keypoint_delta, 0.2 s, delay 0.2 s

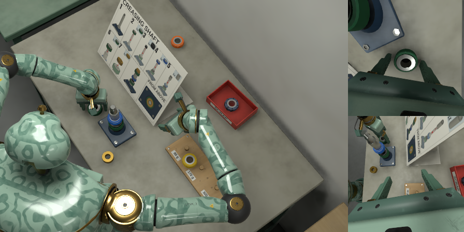R 19 1558 740, -40 81 42, 72 0 69, 80. L -280 1742 875, 0 100 1, -100 -1 3, 76. Base. Camera 1760, 2 90 43, 100 -2 0

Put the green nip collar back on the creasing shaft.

R500500500 L500500500541501499461501501 B500500500
